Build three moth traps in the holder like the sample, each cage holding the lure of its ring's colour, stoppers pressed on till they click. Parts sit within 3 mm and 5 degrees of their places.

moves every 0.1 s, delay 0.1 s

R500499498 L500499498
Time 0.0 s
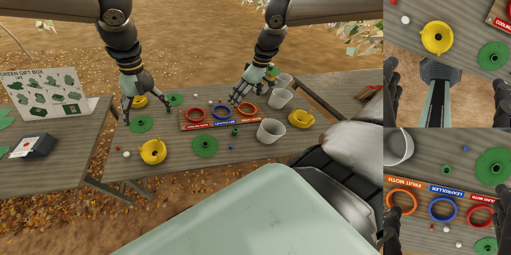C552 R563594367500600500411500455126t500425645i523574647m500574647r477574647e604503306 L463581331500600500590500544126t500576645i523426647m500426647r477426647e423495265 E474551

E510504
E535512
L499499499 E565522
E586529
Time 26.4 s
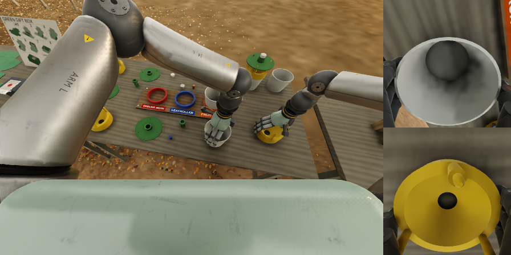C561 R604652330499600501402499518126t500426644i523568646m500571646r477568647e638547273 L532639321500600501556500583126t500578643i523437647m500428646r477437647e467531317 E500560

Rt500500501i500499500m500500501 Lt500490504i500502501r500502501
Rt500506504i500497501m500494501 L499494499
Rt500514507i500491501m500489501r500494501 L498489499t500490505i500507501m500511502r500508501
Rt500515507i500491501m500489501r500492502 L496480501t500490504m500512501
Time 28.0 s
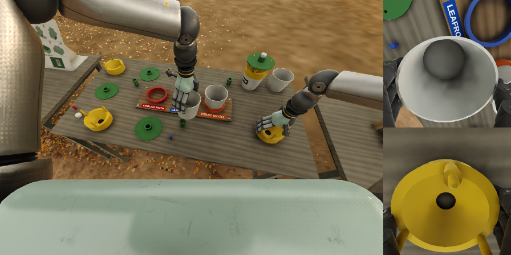C561 R604651330500600501402499518126t500420643i523564646m500568646r477564647e639547273 L494617353500600501556499583122t500575645i523438647m500435646r477438647e435516315 E500560

L458501534
L458501534t500493503i500505501
Rt500511504m500490502 L457502534e492512504
L458503534e494517506
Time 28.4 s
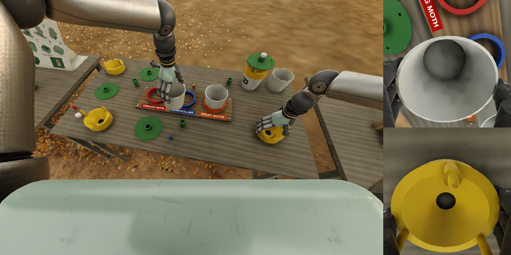C561 R605651330500600501402499518126t500420643i523564646m500568646r477564647e639547273 L476618368500600500556500583123t500575645i523438647m500435646r477438647e429518315 E500560

L458504533e498520507
L458505532e502520507
L460506531e509523509
L467508526e512524509
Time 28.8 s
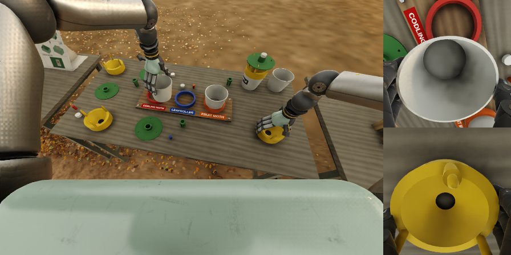C561 R605651330500600501402499518126t500421643i523564646m500567646r477563647e639547272 L458620383500600500556500583123t500576645i523439647m500435646r477439647e427526317 E500560

L475510518
L486510510
L494510503
Rt500510504i500492501m500489502 L498506499
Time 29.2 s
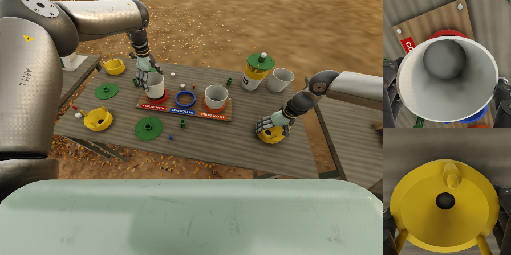C561 R605651330500600501402499518126t500421643i523564646m500567646r477563647e639547272 L447625392500600501556499583123t500576645i523439647m500435646r477439647e430534319 E500560

hold
L499499498
hold
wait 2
R499494499 L500500497503500498500
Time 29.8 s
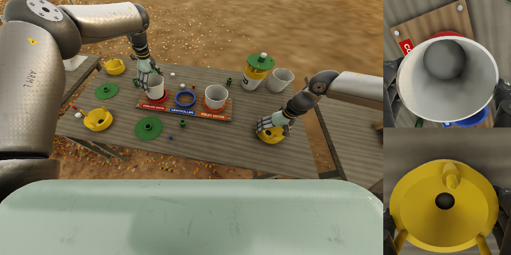C561 R605651330499600501402499518126t500420642i523563646m500566646r477563647e639547272 L447626393500600501556499583123t500576645i523439647m500435646r477439647e430535320 E500560

R499488500500499500500 L501501496506500496500
R495480502500496500500 L500503497505500497500
R490473504500493499500 L499506498
R482468511500488499500 L500509498
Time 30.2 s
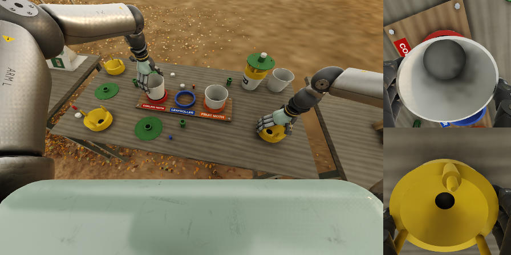C561 R604647330499600501401499516126t500420642i523563646m500566646r477563647e639546272 L447627392503600507556493583123t500576645i523439647m500435646r477439647e422534318 E500560

R474467517499485500500 L499510499
R467467522500484500500 L499510499
R463469523500484500500 L498510498
R462472523500484500500e472478534 L499506498501500499500
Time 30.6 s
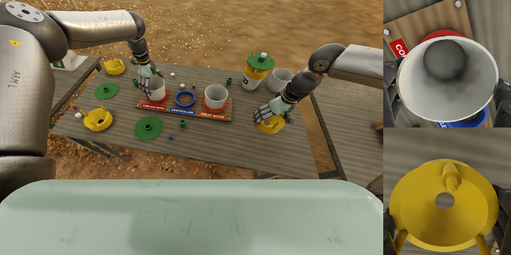C561 R594633337500600501400500495126t500420642i523563646m500566646r477563647e634539280 L447632392503600507556493583123t500576645i523439647m500435646r477439647e422536318 E500560

R461473525500484500500e467471534 L499503498t500494502i500504501m500506502
R461474525500484500500e464472532 L499501498t500498500i500501500m500502500r500501500
R461475525500484500500 L499501498t500501500i500499500m500499500r500499500
R460477526500484500500
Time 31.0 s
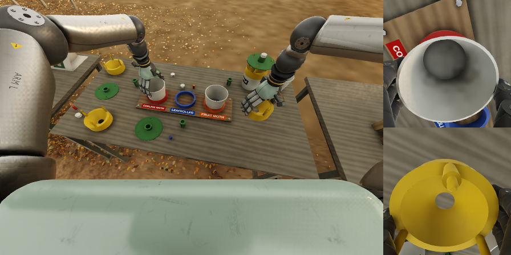C561 R577622348500600500404500471126t500420642i523563646m500566646r477563647e622529293 L447634392504600507556492583124t500576644i523439647m500435646r477439647e421537318 E500560

R460478526501485500500e461485526 L499499499t500501500i500499500m500499500r500498500
R459479526501484500500e455479524 Li500498500m500499500
R459480526501484500500e452480522 L499498498t500502498i500497500m500497500r500497500
R458484527500484500500e450488522 L500493498t500507496i500491500m500491500r500491500
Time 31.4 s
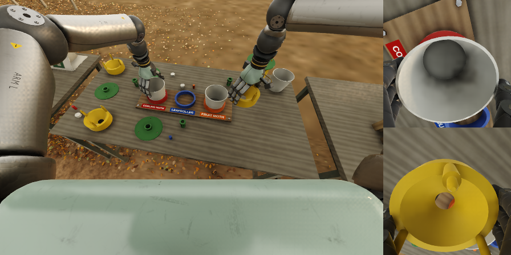C562 R560613359500600500414500449126t500420642i523563646m500566646r477563647e605520303 L447634392504600507556492582126t500578644i523437647m500433646r477437647e421537318 E500560

R458490527500484500500e449496522 L499485498t500508495i500487497m500489498r500487497
R459500526501484500500t500510505i500492502m500490503r500494501e450504521 L497476497499499500500t500505497i500489497r500489497
R464510523501485501500e455510518 L491472493499498500500t500497501i500497500m500501501r500498500
R475519515500484501500 L478474484499497501500t500499500i500497499m500499500r500497499
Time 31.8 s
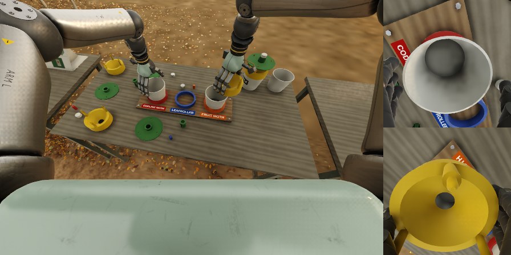C562 R542609372500600500429500430126t500420642i523563646m500566646r477563647e584518312 L447629392504600507555492583126t500584640i523426645m500423645r477425645e421534317 E500560

R487523507501484500500 L464481477499497501500t500503498i500495498m500496498r500495498
R495520501501487500500 L458489473499497500500t500508495i500492495m500492495r500492495
R499513499501491500500 L457495472499497500500t500506496r500493496
R501506498 L457499472t500503498
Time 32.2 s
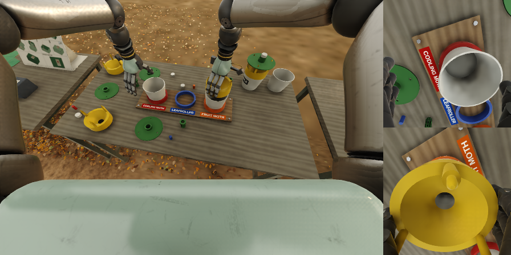C562 R534618376500600500446500416126t500419642i523563647m500566647r477563647e575522316 L433620383503600506552493585126t500585639i523420643m500420643r477420643e407527310 E500560

L457502472498498500500t500500501
L457503473498497500500t500498502
L457504473499497501500
L458504473499497501500t500498501
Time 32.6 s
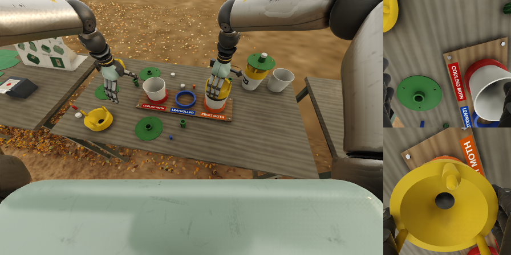C562 R535620376500600501450500414126t500419642i523563647m500566647r477563647e575523316 L414621372503600504548495587126t500588638i523416641m500416640r477417641e390527300 E500560

L458505473499497501500
L457505473499497501500
L457504473499498500500
L459504473499498500500
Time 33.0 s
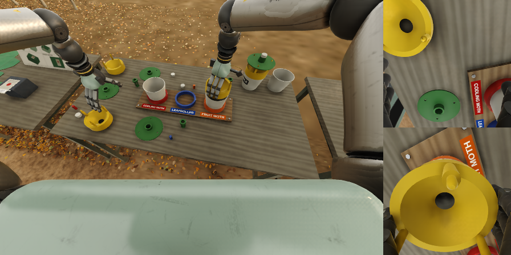C561 R535620376500600501449500414126t500419642i523563647m500566647r477563647e576523316 L395624361502600503545496589126t500586639i523416640m500416640r477416641e378529289 E500560

R501499499500499500500 L460504474499497501500
L466503477499497501500
L474502482499497501500
L482501488499497501500
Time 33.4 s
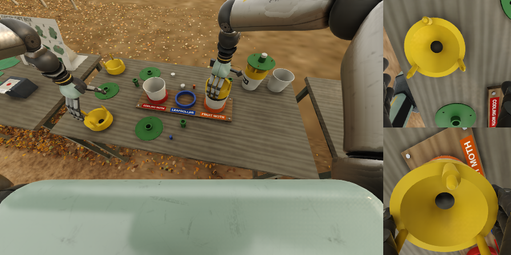C561 R535620377500600501450500413126t500419642i523563647m500566647r477563647e575523317 L378626350502600502541497591126t500586639i523416640m500416640r477416641e370533278 E500560

L489500492499498501500
L496499496499499501500
L499499498
hold
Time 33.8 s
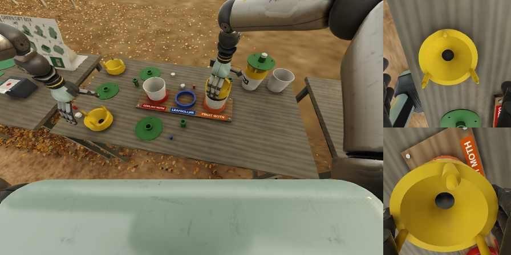C561 R535620377500600500450500413126t500419642i523563647m500566647r477563647e575523317 L372627347501600501538499592126t500586639i523416640m500416640r477416641e368534275 E500560

hold
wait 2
R502499498 L503498499
R503499498
L503498499
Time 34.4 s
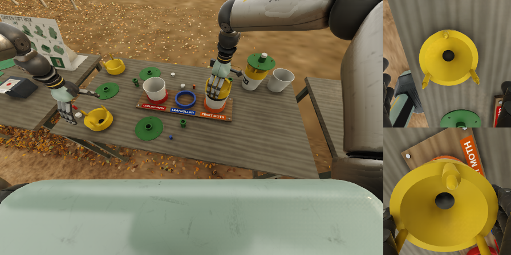C561 R535620377500600500450500413126t500419642i523563647m500566647r477563647e576523317 L372627347500600501538499592126t500586639i523416640m500416640r477416641e368534275 E500560

hold
hold
hold
R501500499
R501501499500501501500
